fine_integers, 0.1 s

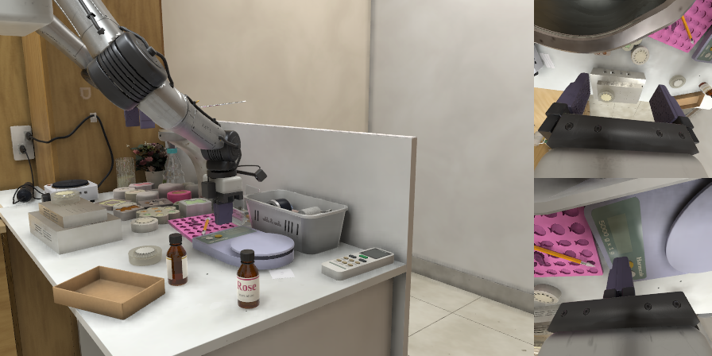R 370 -356 64, 0 0 -100, 0 -100 0, 0. L 308 -40 279, 0 0 -100, 0 -100 0, 94. Camera -186 -1260 364, 60 78 -19, 79 -61 -2
37038,-35590,6445,31401,13,-22,0,30800,-3954,27879,-31409,-7,0,9400

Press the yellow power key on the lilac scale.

37123,-35634,5645,31390,9,36,45,30808,-3995,27881,-31417,-6,1,9400
